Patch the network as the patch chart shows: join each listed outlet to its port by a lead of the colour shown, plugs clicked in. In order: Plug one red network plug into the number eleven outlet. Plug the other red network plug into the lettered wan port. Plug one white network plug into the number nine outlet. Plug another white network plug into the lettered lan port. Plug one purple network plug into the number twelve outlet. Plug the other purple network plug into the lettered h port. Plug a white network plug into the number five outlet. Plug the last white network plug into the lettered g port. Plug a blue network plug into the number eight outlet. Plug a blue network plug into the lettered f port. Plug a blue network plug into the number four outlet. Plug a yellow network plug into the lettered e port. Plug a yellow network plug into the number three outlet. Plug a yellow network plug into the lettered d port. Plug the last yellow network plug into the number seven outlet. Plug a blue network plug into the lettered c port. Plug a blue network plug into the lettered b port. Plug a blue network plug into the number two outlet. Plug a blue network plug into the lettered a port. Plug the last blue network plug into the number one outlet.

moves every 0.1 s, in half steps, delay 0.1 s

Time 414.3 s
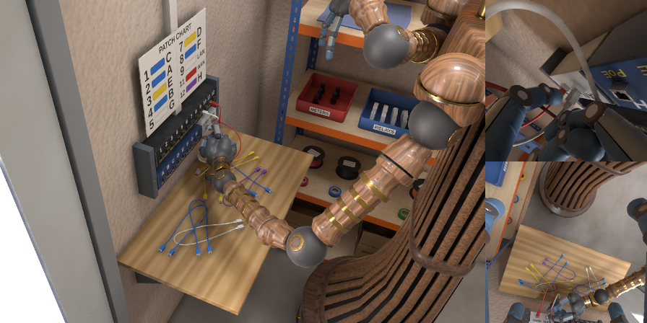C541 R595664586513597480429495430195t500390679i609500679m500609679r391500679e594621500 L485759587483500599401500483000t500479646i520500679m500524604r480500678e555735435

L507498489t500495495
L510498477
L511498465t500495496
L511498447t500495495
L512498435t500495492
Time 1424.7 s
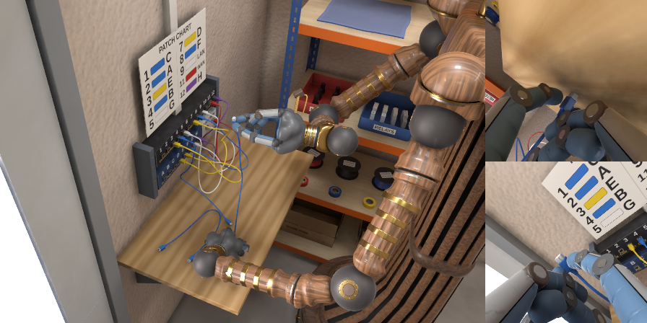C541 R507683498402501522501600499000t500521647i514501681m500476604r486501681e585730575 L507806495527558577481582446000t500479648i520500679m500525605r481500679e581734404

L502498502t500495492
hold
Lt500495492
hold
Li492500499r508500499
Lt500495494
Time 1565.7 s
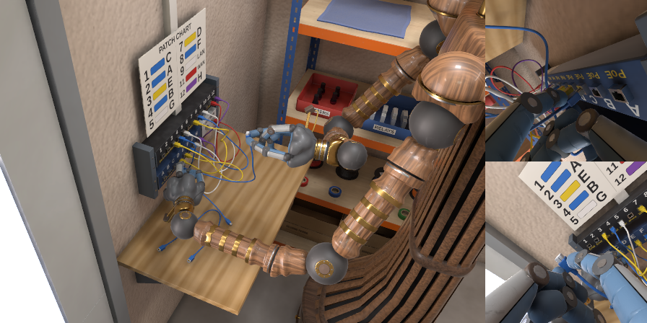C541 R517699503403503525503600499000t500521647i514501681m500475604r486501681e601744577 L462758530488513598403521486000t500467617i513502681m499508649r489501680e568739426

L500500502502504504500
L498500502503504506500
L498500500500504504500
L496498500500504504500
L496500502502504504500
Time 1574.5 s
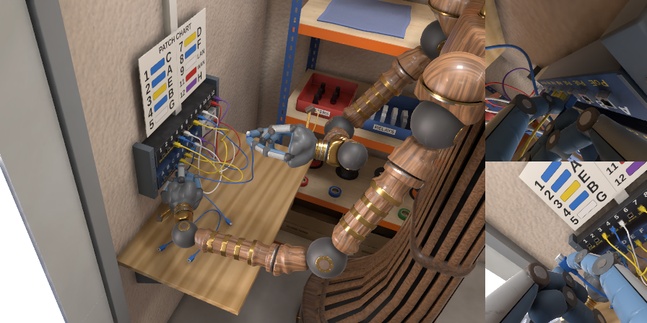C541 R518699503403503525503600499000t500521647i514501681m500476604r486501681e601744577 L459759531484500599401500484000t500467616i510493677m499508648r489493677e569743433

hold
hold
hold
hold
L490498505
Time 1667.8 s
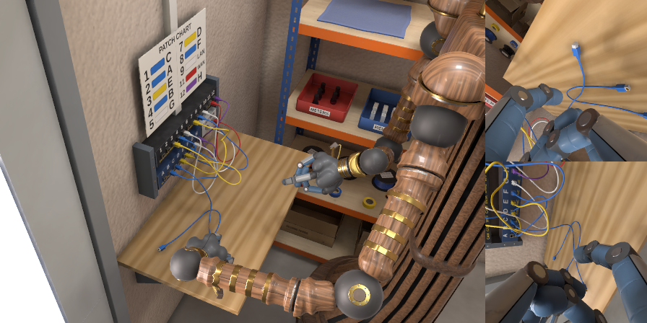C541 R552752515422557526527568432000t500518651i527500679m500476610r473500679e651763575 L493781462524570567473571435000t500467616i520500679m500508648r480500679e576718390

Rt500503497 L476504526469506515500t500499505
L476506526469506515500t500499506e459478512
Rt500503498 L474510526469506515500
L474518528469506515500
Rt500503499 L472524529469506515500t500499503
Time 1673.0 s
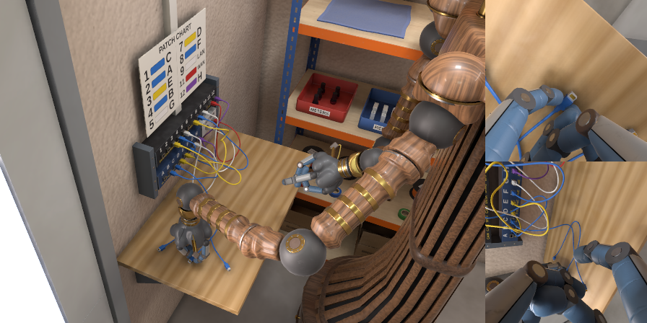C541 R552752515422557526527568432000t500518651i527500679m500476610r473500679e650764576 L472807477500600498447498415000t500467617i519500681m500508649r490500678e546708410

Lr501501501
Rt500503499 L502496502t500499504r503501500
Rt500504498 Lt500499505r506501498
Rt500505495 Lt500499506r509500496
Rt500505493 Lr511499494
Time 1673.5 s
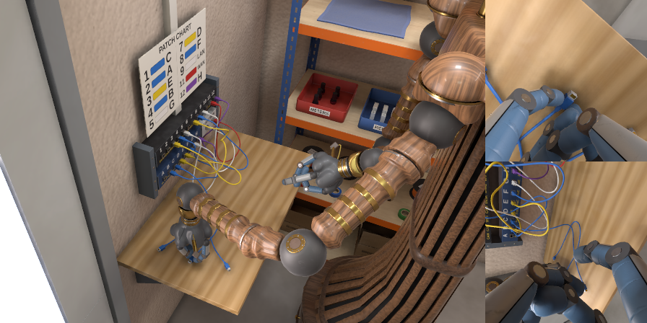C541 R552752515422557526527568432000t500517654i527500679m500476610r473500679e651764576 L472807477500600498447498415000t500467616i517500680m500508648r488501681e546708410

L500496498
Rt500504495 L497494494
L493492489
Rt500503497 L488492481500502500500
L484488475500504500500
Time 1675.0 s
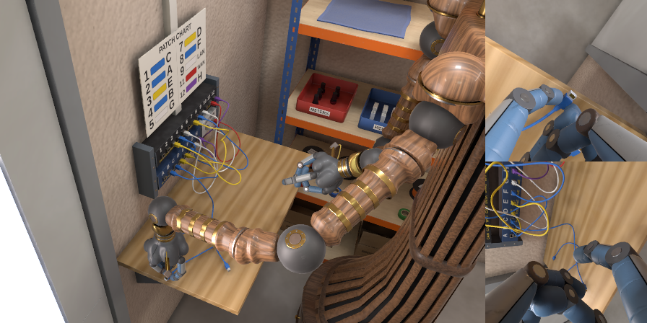C541 R552752515422557526527568432000t500518651i527500679m500476610r473500679e651764575 L456799455499600498443498418000t500467616i519500681m500508649r490500680e544700406

Rt500503497 L475484462
Rt500503498 L481490472
L488492481
Rt500503499 L493492491
L500494496
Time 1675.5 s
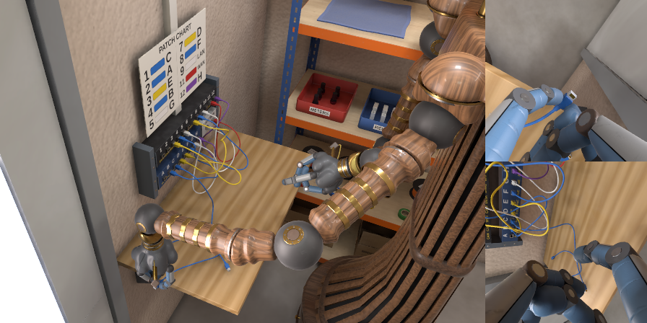C541 R552752515422557526527568432000t500517653i527500679m500475610r473500679e651764575 L449796445499600498443498418000t500467617i519500681m500508649r490500680e542697406

hold
Rt500505493
hold
hold
Rt500504495
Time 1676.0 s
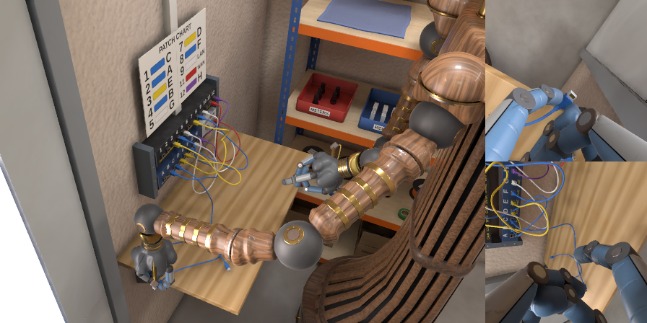C541 R552752515422557526527568432000t500518652i527500679m500476610r473500679e651764575 L449796444499600498444498418000t500467616i519500681m500508649r490500680e542696406

hold
hold
Rt500503497
hold
Rt500503498
L502492502500502500500
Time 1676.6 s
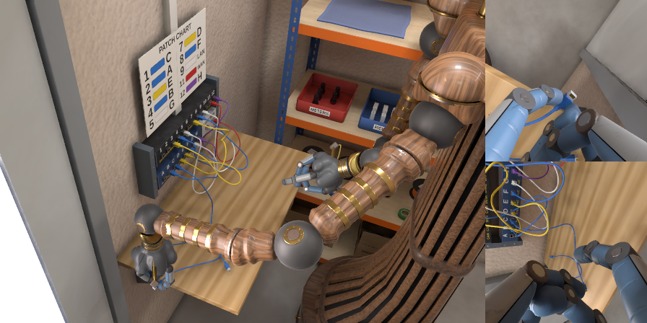C541 R552752515422557526527568432000t500518652i527500679m500475610r473500679e651764575 L449796444499600498444498418000t500467617i519500681m500508649r490500680e542696406

Rt500503499 L502486502
L502476502500504500500
L502464502500506500500
Rt500505494 L502454504500508500500
Rt500505493 L505448506502510500500
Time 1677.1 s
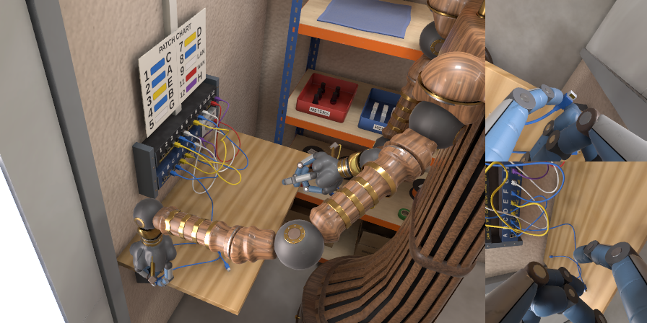C541 R552752515422557526527568432000t500517654i527500679m500476610r473500679e651764575 L449790444499600498440498420000t500467616i519500681m500508649r490500679e542694405

L502442504502510500500
L502442504500512500500
L509444509500512500500e497482492
L511444515500512500500
Rt500503497 L518446521500514500500
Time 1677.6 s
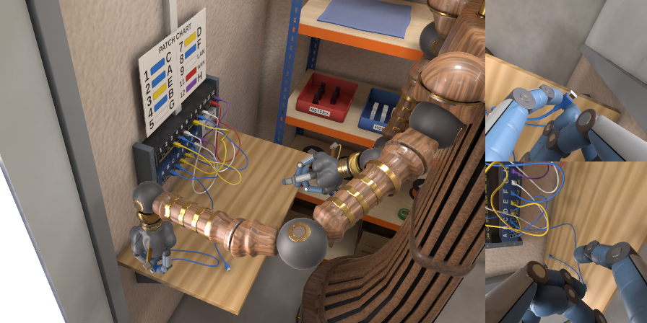C541 R552752515422557526527568432000t500518651i527500679m500476610r473500679e651764575 L449775446498600499432498427000t500467617i519500681m500508649r490500679e542687400

L522446524500514498500
Rt500503498 L527448528500516498500
L529448532500516500500
Rt500503499 L529450534500516500500
Rt500504498 L531454535502518498500
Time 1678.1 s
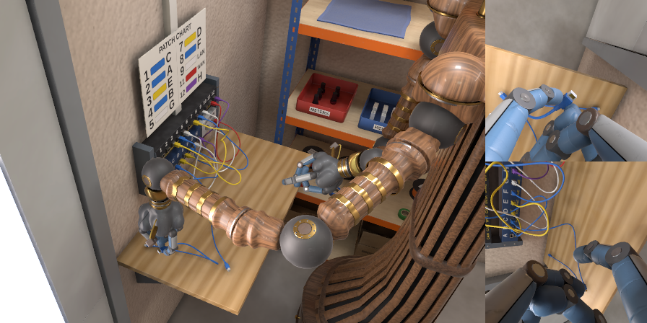C541 R552752515422557526527568432000t500517653i527500679m500476610r473500679e651764575 L456761453498600498422497438000t500467616i519500681m500508649r490500679e543680396

Rt500505494 L531458535502518498500
L533460533500520498500
L535466535500522500500
L535472537500522500500
L533476535500522498500
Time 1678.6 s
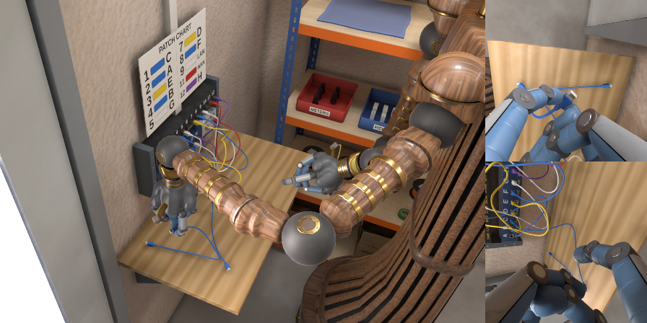C541 R552752515422557526527568432000t500518651i527500679m500476610r473500679e651764575 L464751463498600499411497454000t500467616i519500681m500508649r490500679e543675394

Rt500503497 L529478530500518498500
L524484524502514500500
Rt500503498 L518488517502510500500
L511492509500506498500
Rt500503499
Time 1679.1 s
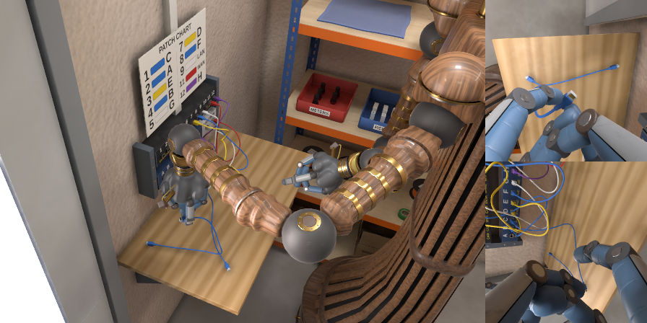C541 R552752515422557526527568432000t500518653i527500679m500475610r473500679e651764575 L470746469498600500406498467000t500467617i519500681m500508649r490500679e543673394

Rt500504497
Rt500505494
hold
hold
R500498498502498500500
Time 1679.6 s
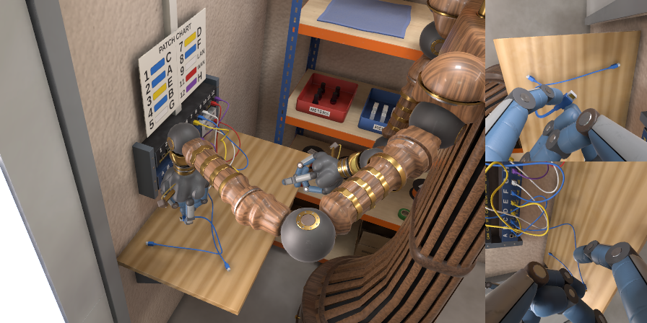C541 R552752515422557526527568432000t500518652i527500679m500476610r473500679e651764575 L470746470499600499405499468000t500467616i519500681m500508649r490500679e542672394

R495498494504492500500
R487498489506486497500
R478498482510482495500t500503497
R469496473514476495500
R465494467515470493500t500503498
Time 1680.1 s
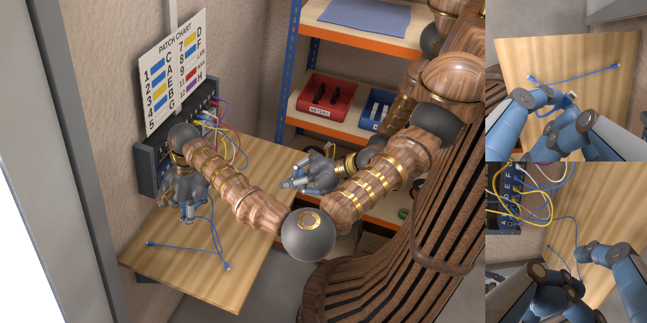C541 R549751512421558522534571438000t500518652i527500679m500476610r473500679e644763577 L470746470499600499405499468000t500467617i519500681m500508649r490500679e542672394

R463494465515468493500
R463494463515466493500t500503499
R463494463516466495500t500504498
R463494463514466495500t500505494
R463494463516466495500t500505493
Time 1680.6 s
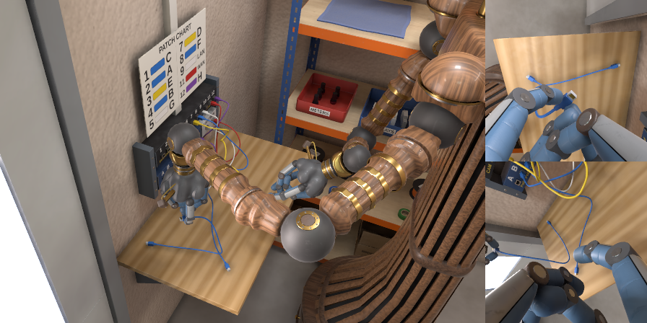C541 R537750501421560508554576463000t500517655i527500679m500476610r473500679e626758581 L470747470499600499405499468000t500467616i519500681m500508649r490500679e543672394

R461492463516466497500
R463494467514468497500t500504495
R469494473512472497500
R478496478508478497500
R487496485506484497500t500503497
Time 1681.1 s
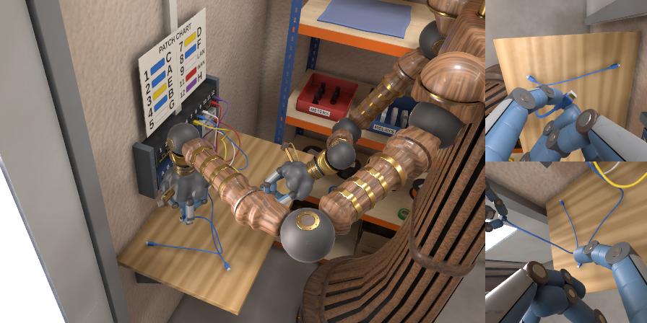C541 R526749490423563494564577494000t500518651i527500679m500476610r473500679e611751584 L470747470499600499405499468000t500467617i519500681m500508649r490500679e543672394

R493496493504490500500
Rt500503498
hold
Rt500503499
Rt500504498
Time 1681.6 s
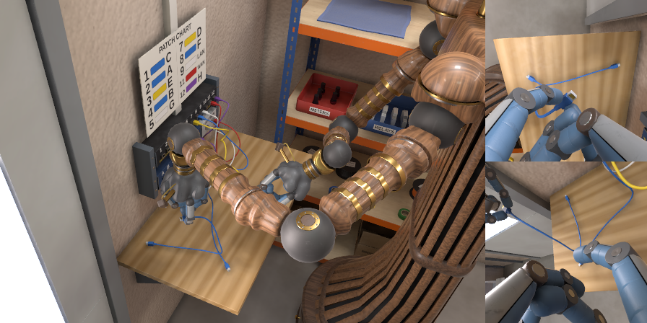C541 R524749488424564491564577500000t500517653i527500679m500476610r473500679e608749584 L470746470499600499405499468000t500467616i519500681m500508649r490500679e543672394

R498502498t500505494
R492506495500500502500t500505493
R481512492498500504500
R473520486499500506500
R462526481501500508500
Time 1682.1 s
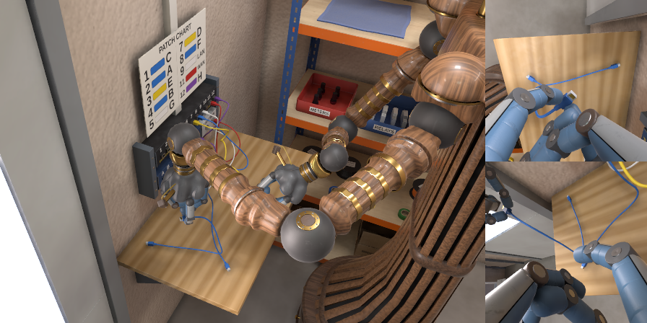C541 R522751487423563491563577500000t500518651i527500679m500476610r473500679e607748584 L470746470499600499405499468000t500467617i519500681m500508649r490500679e543672394

R456530476501500510500t500503497
R451534472499502510500
R452534474499500510500t500503498
R454532476501500508500t500503498
R458530480499500508500t500503499
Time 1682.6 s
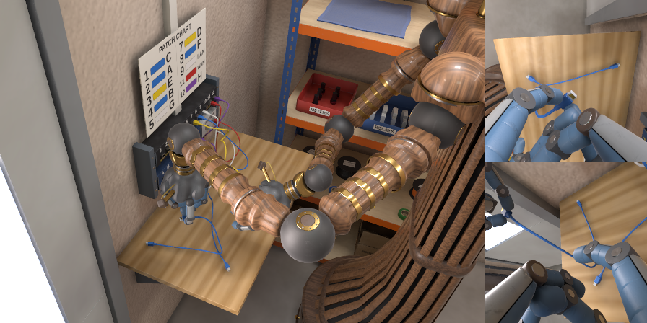C541 R507761480418556492556583499000t500518653i527500679m500475610r473500679e602745581 L470747470499600499405499468000t500467616i519500681m500508649r490500679e543672394

R463526485499500506500t500504498
R467522491t500505494
R471520495500498502500
R474516496
R478512498
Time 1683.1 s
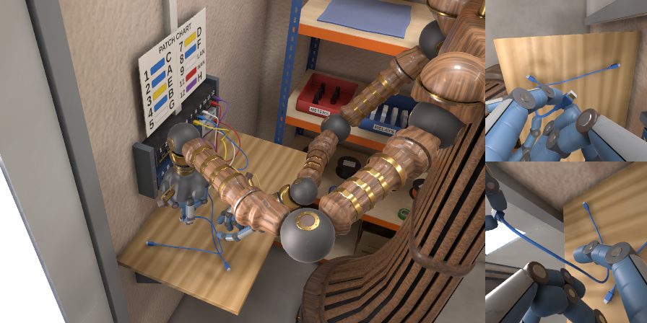C541 R497767476416553493554584500000t500518652i527500679m500476610r473500679e598742577 L470746470499600499405499468000t500467616i519500681m500508649r490500679e543672394

R482512500
R488510501
R492504501t500503497
R496502500t500503498
hold
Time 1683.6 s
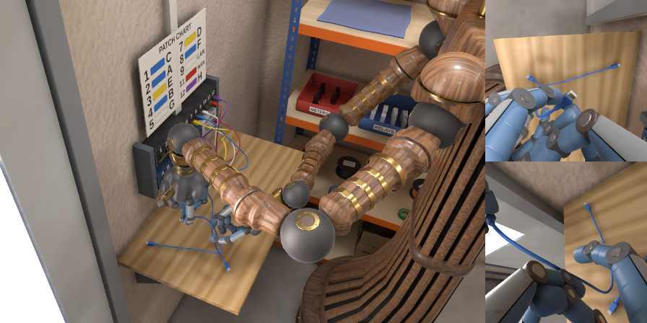C541 R491771476416553492553585500000t500518652i527500679m500476610r473500679e596740576 L470746470499600499405499468000t500467617i519500681m500508649r490500679e543672394

Rt500503499
hold
hold
Rt500505493
Ri492500500r508500500
hold
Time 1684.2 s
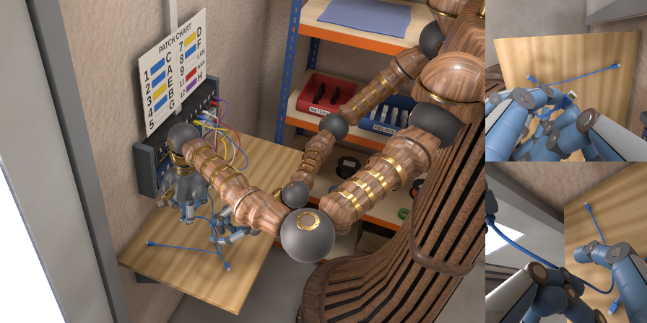C541 R491771476416553492553585500000t500518653i527500679m500476610r473500679e596740575 L470746470499600499405499468000t500467616i519500681m500508649r490500679e543672394

Rt500504495i492500500r508500500
Ri492500499r508500499
Ri492500499r508500499
Rt500503497i492500499r508500499
Ri492500498r508500498
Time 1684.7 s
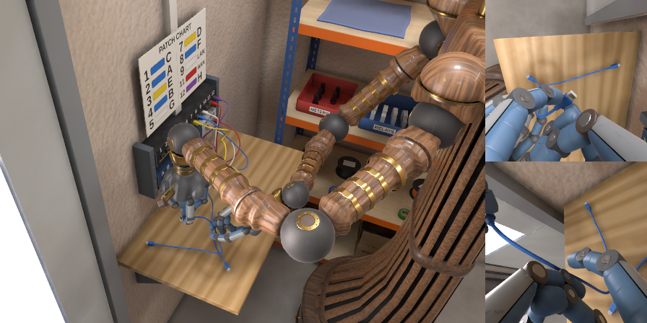C541 R491771476416553492553585500000t500518651i515500679m500476610r485500679e596740575 L470746470499600499405499468000t500467617i519500681m500508649r490500679e543672394

Rt500503497r506500498
Rt500503498i496500499r504500499
Rt500503499
Rt500504498
Rt500505494
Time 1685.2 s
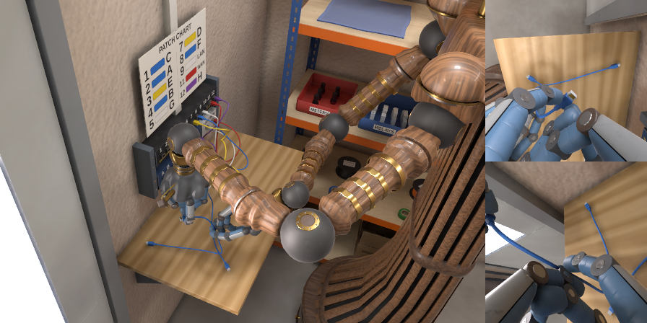C541 R491771476416553492553585500000t500517653i509500678m500476610r491500678e596740575 L470746470499600499405499468000t500467616i519500681m500508649r490500679e543672394

hold
hold
Rt500495506
hold
hold
Rt500499502
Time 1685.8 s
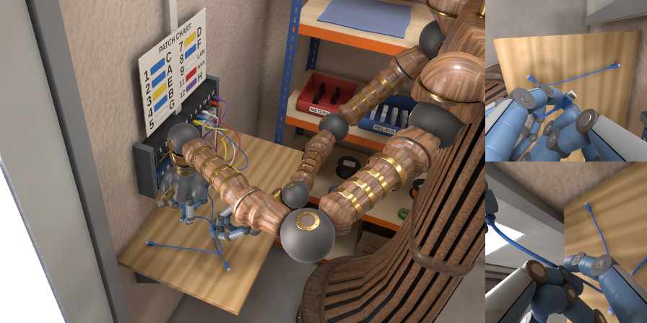C541 R491771476416553492553585500000t500514656i509500678m500475611r491500678e596740575 L470746470499600499405499468000t500467616i519500681m500508649r490500679e543672394

Rt500500501
Rt500500502
Rt500500502
Rt500500502
Rt500499502
hold
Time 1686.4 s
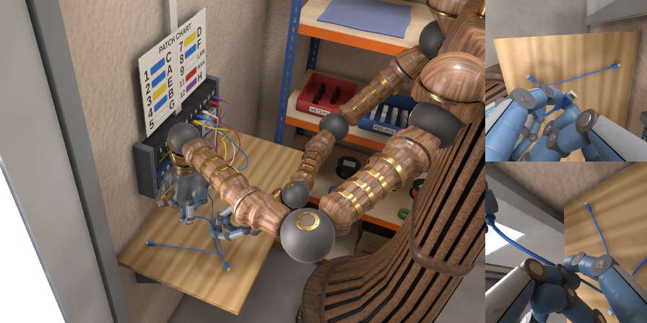C541 R491771476416553492553585500000t500511662i509500678m500475611r491500678e596740575 L470746470499600499405499468000t500467617i519500681m500508649r490500679e543672394

Rt500502497
Rt500503496
hold
R504494502500500498500
R506488503499500492500
R508480505501500486500
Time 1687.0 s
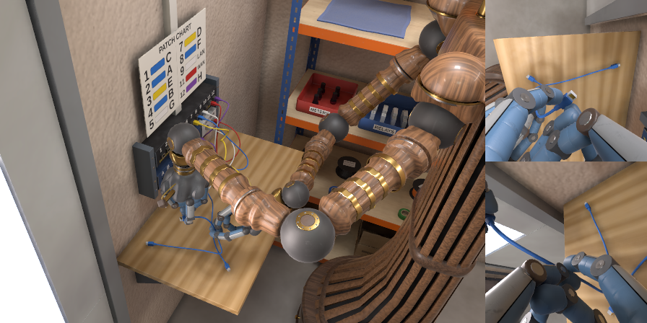C541 R491771476416554492554584500000t500511660i509500678m500475611r491500678e596740575 L470746470499600499405499468000t500467616i519500681m500508649r490500679e543672394

R509476507502498482500
R511470507504498476500
R515466507504498472500t500501500
R513468507502498474500
R511474507502498478500t500500501 L504498502
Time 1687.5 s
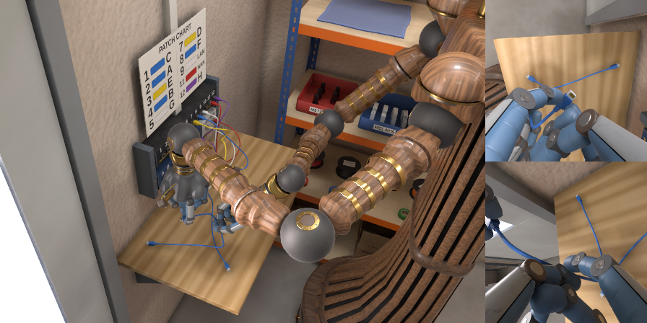C541 R494765477428569492569572502000t500512660i509500678m500475611r491500678e590735575 L470746470499600499405499468000t500467617i519500681m500508649r490500679e543672394

R508478505503498484500
R506484503501500488500t500500501
Rt500500502
R504496502t500500501
Rt500502497
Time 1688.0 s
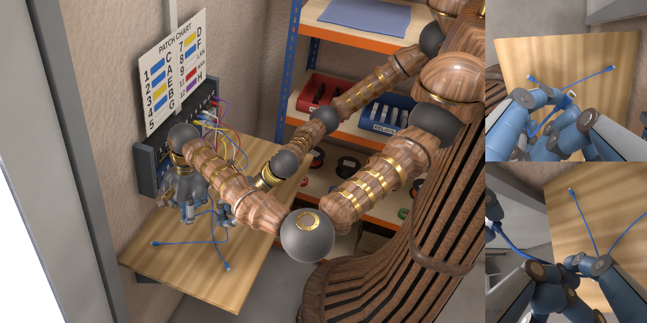C541 R496760478438578492578562504000t500510662i509500678m500475611r491500678e585731574 L470747470499600499405499468000t500467616i519500681m500508649r490500679e543672394

hold
hold
Rt500502498
hold
Lt500499504i508500500r492500501
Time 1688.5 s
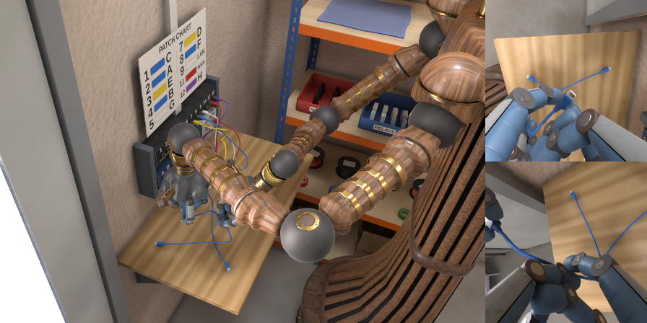C541 R496760478438578492578562504000t500511660i509500678m500475611r491500678e586731574 L470746470499600499405499468000t500467617i519500681m500508649r490500679e543672394

Rt500501499 Lt500499505
Li508501500
Li503501499r492500501
Rt500501500 Li498500498r492500500
Rt500500501 Lt500499503i496500498r494500500
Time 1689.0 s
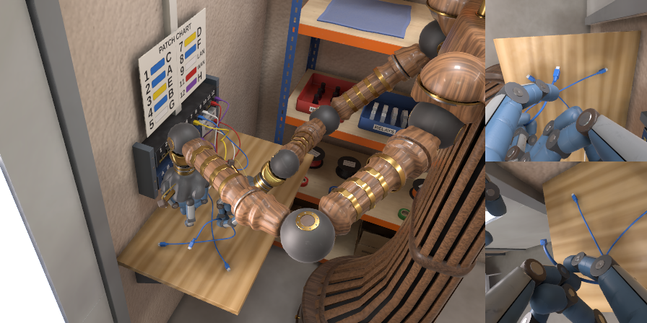C541 R496761478438578492578562504000t500512659i509500678m500475612r491500678e586731574 L470747470499600499405499468000t500467617i527500681m500508649r483500680e543672394

Lr498500499
Rt500499502
Rt500499502 Lt500499504i498500500
Rt500500501
Rt500502498 Lt500499505
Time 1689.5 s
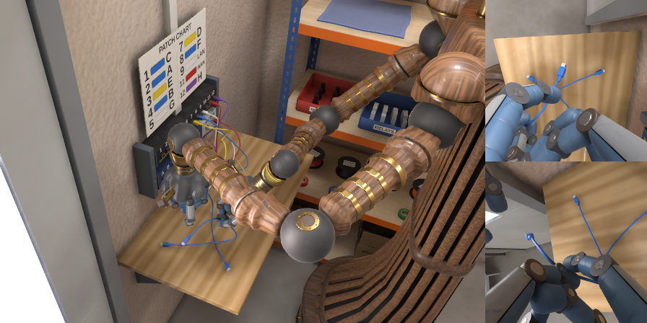C541 R496761478438578492578562504000t500511661i509500678m500475612r491500678e586731574 L470747470499600499405499468000t500467616i523500679m500508649r478500679e543672394

Rt500502497 Lt500499506
hold
hold
Rt500502498 Lt500499503
hold
